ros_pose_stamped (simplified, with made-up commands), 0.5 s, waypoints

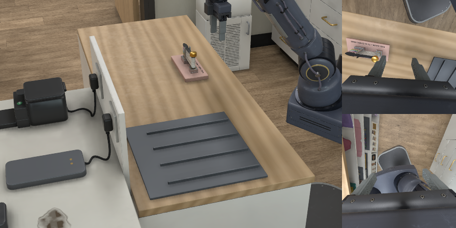R 251 -169 281, 0 0 -100, -31 -95 0, 110. L 431 219 199, 0 0 -100, -88 47 0, 60. Base. Camera -666 1672 1000, 57 -63 -53, -75 -66 -2
right_pose: {position: {x: 0.2512, y: -0.1693, z: 0.2810}, orientation: {x: -0.988, y: 0.155, z: 0.002, w: 0.002}}
right_gripper: {position: 0.1100}
left_pose: {position: {x: 0.4311, y: 0.2186, z: 0.1993}, orientation: {x: 0.513, y: -0.858, z: 0.000, w: 0.002}}
left_gripper: {position: 0.0601}
base: {forward: 0.0000, left: 0.0000, turn_left: 0.000}

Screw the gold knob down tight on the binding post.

right_pose: {position: {x: 0.2513, y: -0.1694, z: 0.2809}, orientation: {x: -0.988, y: 0.155, z: 0.002, w: 0.001}}
left_pose: {position: {x: 0.4180, y: 0.2180, z: 0.2045}, orientation: {x: 0.539, y: -0.842, z: -0.001, w: 0.002}}
